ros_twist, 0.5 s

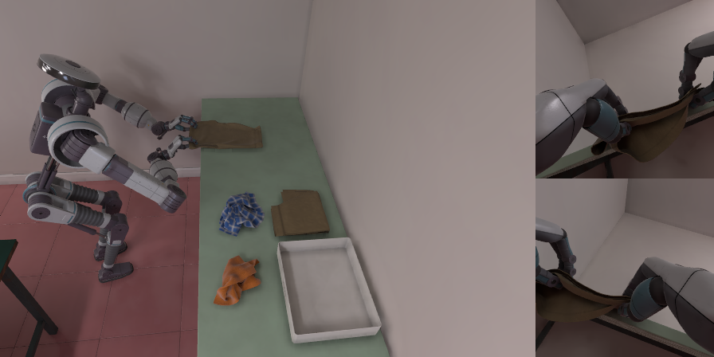R 675 54 11, 97 -2 -25, 25 -9 96, 0, tips 20 43 154, 25 63 155, 6 63 155. L 730 204 9, 79 -55 -28, -27 10 -96, 0, tips 22 -49 152, 30 -69 154, 6 -68 153. Base. Camera 188 -1650 1371, 38 62 -69, 88 -47 6

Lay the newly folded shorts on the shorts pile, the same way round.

right_twist: {linear: {x: -0.064, y: 0.026, z: 0.035}, angular: {x: 0.07, y: 0.19, z: -0.01}}
right_gripper: {position: 0.000}
right_thumb: {thumb_x: 0.000, thumb_y: 0.000, thumb_z: 0.000}
right_index: {index_x: 0.000, index_y: 0.000, index_z: 0.000}
right_middle: {middle_x: 0.000, middle_y: 0.000, middle_z: 0.000}
left_twist: {linear: {x: -0.067, y: 0.024, z: 0.037}, angular: {x: 0.08, y: 0.17, z: 0.01}}
left_gripper: {position: 0.000}
left_thumb: {thumb_x: 0.000, thumb_y: 0.000, thumb_z: 0.000}
left_index: {index_x: 0.000, index_y: 0.000, index_z: 0.000}
left_middle: {middle_x: 0.000, middle_y: 0.000, middle_z: 0.000}
cmd_vel: {linear: {x: 0.000, y: 0.000}, angular: {z: 0.000}}
